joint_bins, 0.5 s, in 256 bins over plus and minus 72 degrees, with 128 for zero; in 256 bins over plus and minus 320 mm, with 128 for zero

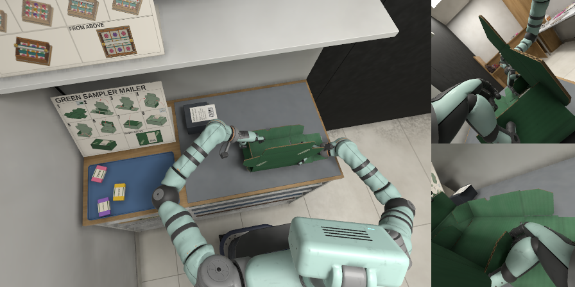R joints 22 52 -19 101 115 -66 58, 457 -181 35, -34 86 -39, 90 16 -41, 53, tips 17 -8 103, 14 78 106, 5 37 62. L joints 68 41 -48 87 130 -69 -26, 505 4 131, -9 -34 -94, -2 94 -34, 32, tips 12 -9 91, 13 -69 92, 5 -37 62. Torso joints 219. Base. Camera 164 220 1060, 37 -7 -93, -18 -98 0

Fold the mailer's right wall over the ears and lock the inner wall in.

128 128 128 128 128 128 128 162 128 128 128 128 128 128 128 128 128 114 147 140 138 138 120 116 98 128 128 128 128 128 128 128 128 128 128 128 128 128
